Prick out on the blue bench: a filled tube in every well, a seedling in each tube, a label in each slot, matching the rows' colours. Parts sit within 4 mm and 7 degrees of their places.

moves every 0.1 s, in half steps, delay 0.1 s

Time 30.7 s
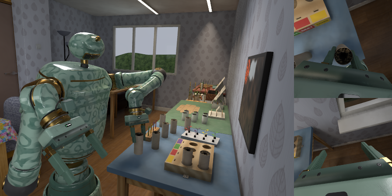C511 R468561352566570473462500408110e409591376 L501589459516596476416500446044e521515536

L604460494
L604464494
L606466495
L606468495
L606470495
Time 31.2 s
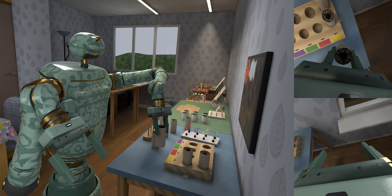C511 R469561352566570473462500408110e409591376 L527580457515596476416499446044e521515541

L606474495
L607480493
L607488493
L607502493
L607518493
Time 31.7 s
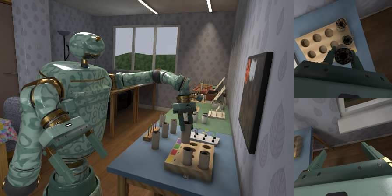C511 R469561352566570472462500408110e409591376 L559574456514596476416499446044e522520533

L593544494
L575566494
L546576496
L521572497
L506544500
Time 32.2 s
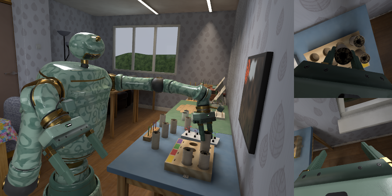C511 R469561352566570472462500408110e409591376 L578587455514596476416499446044e521531521

hold
hold
hold
hold
hold
hold
